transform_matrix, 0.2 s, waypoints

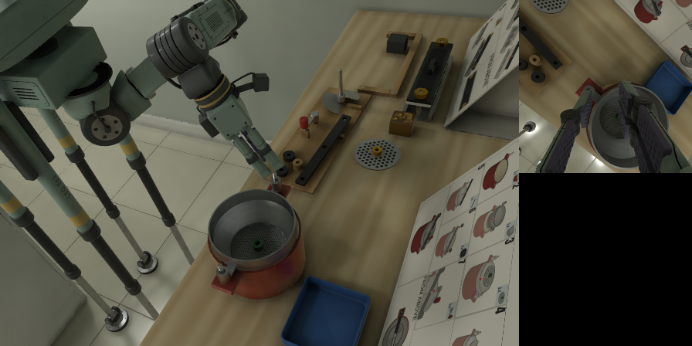R 676 -114 206, 40 4 -92, 52 -84 18, 33. Base. Camera 912 -608 728, -32 62 -71, 94 30 -16
matrix: 0.760 0.515 0.396 0.676 0.545 -0.837 0.043 -0.114 0.354 0.183 -0.917 0.206; gripper: 0.033
base: 0.000 0.000 0.000

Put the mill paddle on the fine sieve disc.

matrix: 0.650 0.570 0.502 0.684 0.614 -0.784 0.094 -0.055 0.447 0.247 -0.860 0.206
